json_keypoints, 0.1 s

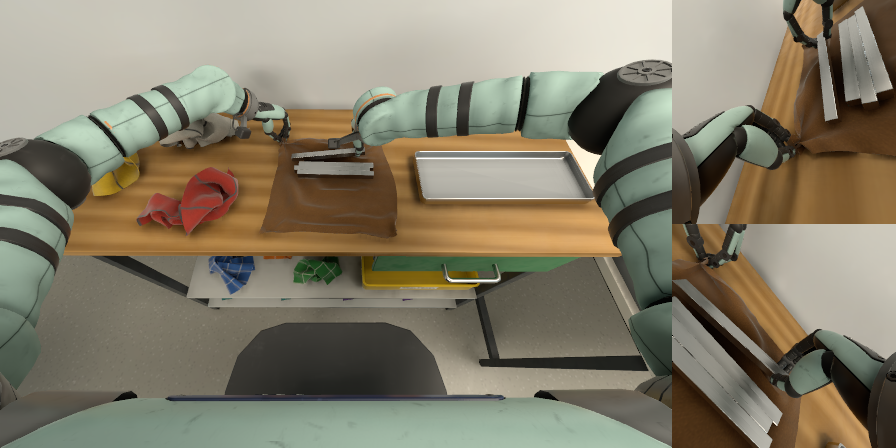R 581 -52 878, 1 0 -100, 100 7 1, 9, tips 12 30 103, 14 52 105, 3 52 104. L 631 141 867, 2 -2 -100, -63 78 -3, 0, tips 13 -37 102, 19 -47 105, 4 -45 103. Base. Head 0 55. Camera 127 0 1354, 47 0 -88, 0 -100 0
{"right": {"points": [580.4, -52.2, 998.0, 566.7, -53.3, 877.9, 595.4, -51.1, 878.0], "thumb": [12.4, 30.4, 102.9], "index": [14.2, 51.7, 104.7], "middle": [2.6, 51.9, 104.4]}, "left": {"points": [629.5, 143.9, 987.1, 625.1, 148.9, 866.9, 637.7, 133.3, 867.4], "thumb": [12.6, -36.6, 102.0], "index": [18.7, -47.1, 104.7], "middle": [4.1, -44.7, 102.7]}, "base": [0.0, 0.0, 0.000], "head": [-0.002, 0.960]}

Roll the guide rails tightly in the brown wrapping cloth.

{"right": {"points": [580.5, -52.7, 1004.7, 571.2, -53.4, 884.7, 591.1, -52.0, 884.8], "thumb": [16.8, 58.2, 88.3], "index": [16.6, 31.4, 95.9], "middle": [3.6, 41.9, 100.0]}, "left": {"points": [629.6, 144.0, 987.3, 625.3, 149.1, 867.0, 637.8, 133.5, 867.6], "thumb": [14.7, -45.1, 98.5], "index": [16.9, -38.1, 101.4], "middle": [4.1, -44.3, 102.5]}, "base": [0.0, 0.2, 0.000], "head": [-0.004, 0.960]}
